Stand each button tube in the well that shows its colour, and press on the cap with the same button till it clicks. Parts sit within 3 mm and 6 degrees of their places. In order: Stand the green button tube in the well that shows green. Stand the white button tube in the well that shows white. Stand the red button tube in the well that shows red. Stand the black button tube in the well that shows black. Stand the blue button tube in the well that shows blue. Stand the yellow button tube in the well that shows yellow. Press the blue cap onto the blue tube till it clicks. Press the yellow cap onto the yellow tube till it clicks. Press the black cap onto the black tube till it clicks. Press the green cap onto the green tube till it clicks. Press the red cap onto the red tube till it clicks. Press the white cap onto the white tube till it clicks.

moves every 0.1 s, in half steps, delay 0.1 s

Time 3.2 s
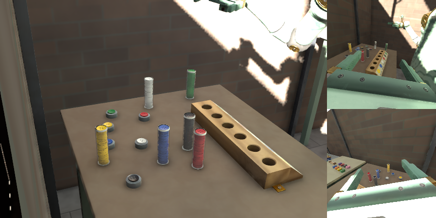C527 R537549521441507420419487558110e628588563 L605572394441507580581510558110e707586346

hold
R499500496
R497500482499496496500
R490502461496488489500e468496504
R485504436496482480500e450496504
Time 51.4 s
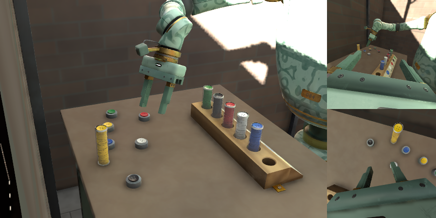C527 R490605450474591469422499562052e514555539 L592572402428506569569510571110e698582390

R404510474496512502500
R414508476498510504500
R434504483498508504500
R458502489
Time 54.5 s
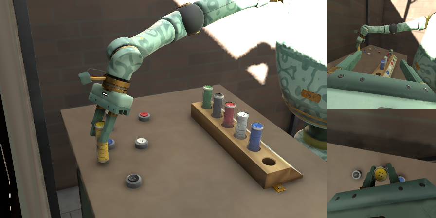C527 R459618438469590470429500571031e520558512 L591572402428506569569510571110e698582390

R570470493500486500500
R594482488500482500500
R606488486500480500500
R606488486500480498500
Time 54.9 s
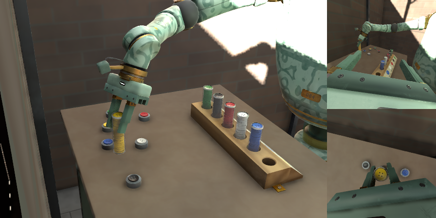C527 R473611436471590467423499564031e517557521 L592572402428506569569510571110e698582390

R604488486502480498500
R606488486502478498500
R606488486500478498500
R606488484500480498500
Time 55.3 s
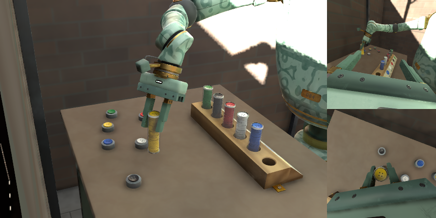C527 R496609433477590463415499552031e516558525 L592572402428506569569510571110e698582390

R608488484500480498500
R608488484500478500500
R604488486500480500500
R606488488500480500500
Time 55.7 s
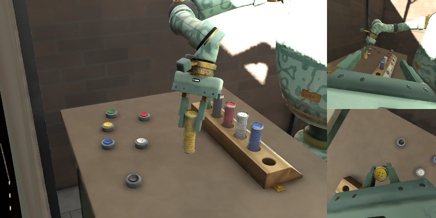C527 R518606430483590460408499538031e517558523 L592572402428506569569510571110e698582390

R606488486500480498500
R604488486500480498500
R606486486500480500500
R602488486500480500500
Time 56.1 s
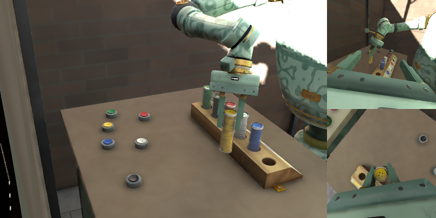C527 R542604426489590458403499524031e518558516 L592572402428506569569510571110e698582390

R598496488500480498500e515488452
R588502490500482498500
R558512495500488500500
R532522497500492500500
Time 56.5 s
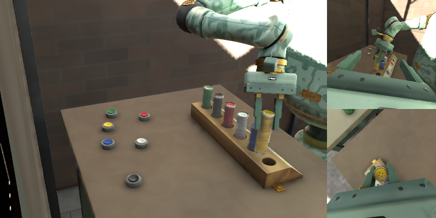C527 R563603424495590457401499510031e522556506 L592572402428506569569510571110e698582390

R512516500
R502504500
hold
hold
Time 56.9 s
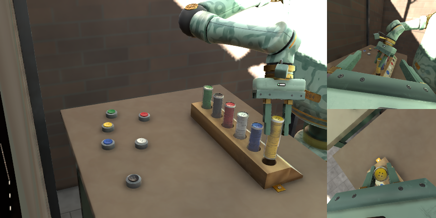C527 R567606423497590457400499506031e523558504 L592572402428506569569510571110e698582390

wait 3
R500510502
R500520504e500502502
R500524504e498498502
R500524502
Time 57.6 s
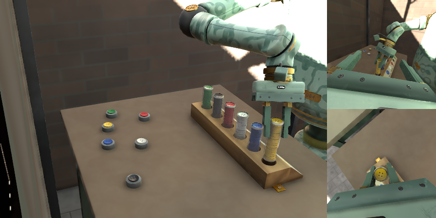C527 R567608423497590457400499507031e523559504 L592572402428506569569510571110e698582390

R502530500
R500536500
R500534500
R500528502
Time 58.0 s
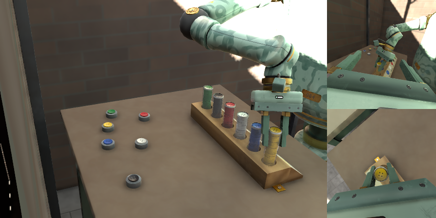C527 R567615423497590457400499506031e524561505 L592572402428506569569510571110e698582390

R500520502
R500512500
R500506500
hold
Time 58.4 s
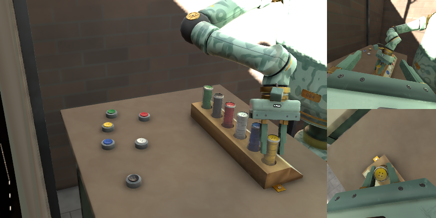C527 R567620423497590457400499506031e525564505 L592572402428506569569510571110e698582390

hold
R500500500500500500521
hold
hold
hold
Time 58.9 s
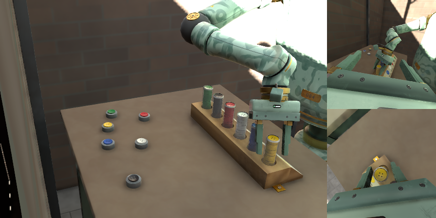C527 R567620423497590456400500506052e525564505 L592572402428506569569510571110e698582390

hold
hold
R500486502500502500500
R500464502
R494438502500508500500
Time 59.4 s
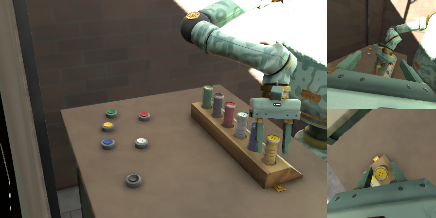C527 R567618424496590456400499507052e525564505 L592572402428506569569510571110e698582390

R486418504502518500500
R470418511502524498500
R452436519502524498500
R430462525502524500500
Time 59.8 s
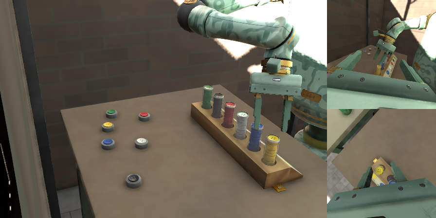C527 R562602425491590458402500521052e522555505 L592572402428506569569510571110e698582390

R413492532502526500500
R401514534502526500500
R397528538502528498500
R399534538502530498500
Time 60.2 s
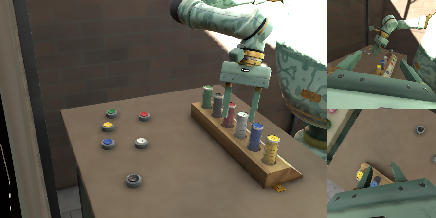C527 R542601432484591462408501539052e517551515 L592572402428506569569510571110e698582390

R399536538502530500500
R397536538502528502500
R399536538502528500500
R397534538500530500500
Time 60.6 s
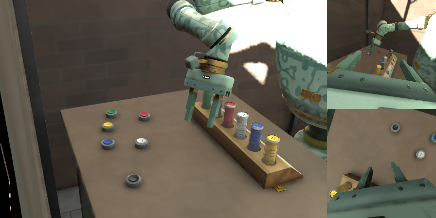C527 R519609440477592467419500559052e515555528 L592572402428506569569510571110e698582390

R401534538500530500500
R401534538502530500500
R401534538502528500500
R399534538502528500500
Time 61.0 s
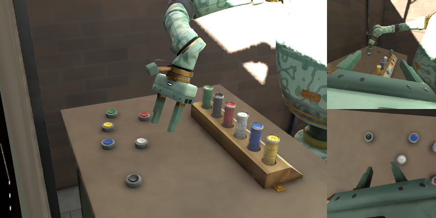C527 R497617449471592474434501575052e515557535 L592572402428506569569510571110e698582390

R399536540502530500500
R403534538502530500500
R409532534502526500500
R424526527500522502500
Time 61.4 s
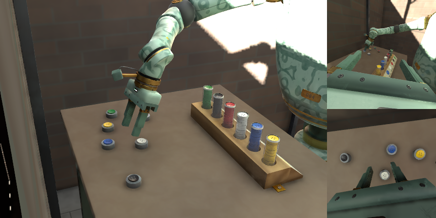C527 R475625458467593483452500588052e516560535 L592572402428506569569510571110e698582390

R444518521500514502500
R468508511500506502500
hold
hold
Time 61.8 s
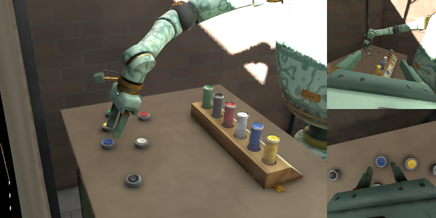C527 R464628462465593486460499592052e517561532 L592572402428506569569510571110e698582390

R502498498500500500500
hold
hold
hold
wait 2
